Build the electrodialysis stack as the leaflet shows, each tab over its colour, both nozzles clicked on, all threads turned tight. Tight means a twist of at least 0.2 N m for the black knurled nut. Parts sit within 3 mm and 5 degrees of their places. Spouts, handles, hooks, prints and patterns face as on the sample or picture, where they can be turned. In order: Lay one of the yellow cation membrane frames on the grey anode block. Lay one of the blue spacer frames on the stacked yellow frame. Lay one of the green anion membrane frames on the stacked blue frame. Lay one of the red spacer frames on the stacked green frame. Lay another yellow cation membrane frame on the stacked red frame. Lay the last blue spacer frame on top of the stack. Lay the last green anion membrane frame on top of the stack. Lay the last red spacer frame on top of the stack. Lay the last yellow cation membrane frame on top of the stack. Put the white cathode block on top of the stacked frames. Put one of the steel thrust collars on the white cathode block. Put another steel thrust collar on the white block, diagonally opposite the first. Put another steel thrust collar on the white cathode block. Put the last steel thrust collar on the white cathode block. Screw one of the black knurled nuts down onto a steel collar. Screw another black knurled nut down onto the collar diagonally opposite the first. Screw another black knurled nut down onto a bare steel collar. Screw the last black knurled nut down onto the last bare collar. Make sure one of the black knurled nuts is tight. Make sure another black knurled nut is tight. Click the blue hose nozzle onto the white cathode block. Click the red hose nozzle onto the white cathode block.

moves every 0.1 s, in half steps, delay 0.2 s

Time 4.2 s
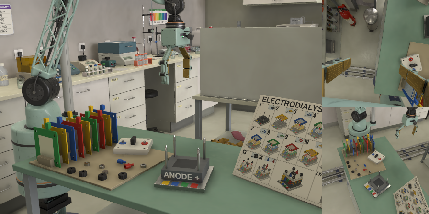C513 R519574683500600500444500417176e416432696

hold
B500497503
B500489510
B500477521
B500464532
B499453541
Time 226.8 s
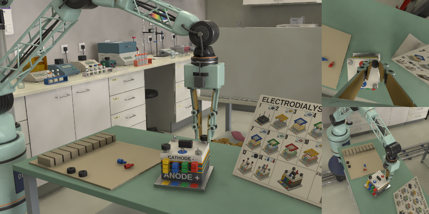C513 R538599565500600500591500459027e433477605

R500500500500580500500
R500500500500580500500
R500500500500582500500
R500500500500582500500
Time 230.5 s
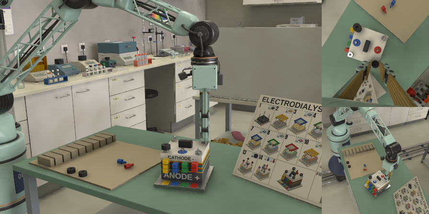C513 R538600565500600500504500600036e433477605

R500500500500420500500
R500500500500420500500
R500500500500420500500
R500500500500418500500
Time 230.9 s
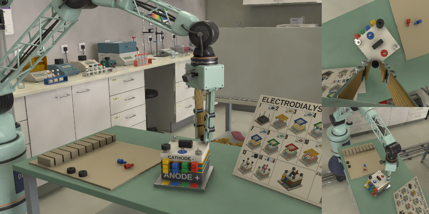C513 R538600565500600500455500589035e433477605

R500500500500418500500
R500500500500418500500
R500500500500420500500
R500500500500420500500
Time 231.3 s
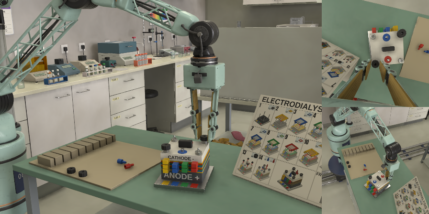C513 R538600565500600500410500543035e433477605

R500500500500420500500
R500500500500418500500
R500500500500418500500
R500500500500420500500
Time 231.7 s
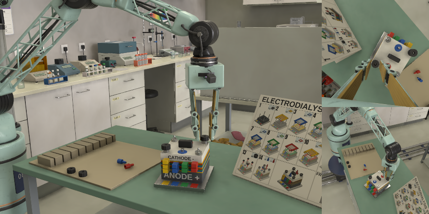C513 R538600565500600500401500487035e433477605

R500500500500420500500
R500500500498420501500
R500500500498418501500
R501500502500418500500
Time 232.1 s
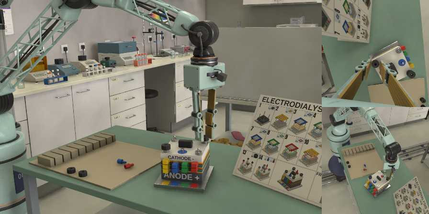C513 R538600565500600500425501434035e433477605

R500500500500420500500
R500500500500420500500
R500500500500420500500
R500500500500418500500
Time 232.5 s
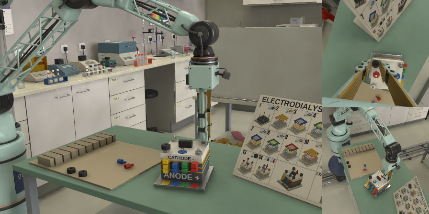C513 R538600565500600500474500403035e433477605

R500500500500418500500
R500500500500420500500
R500500500500420500500
R500500500500420500500
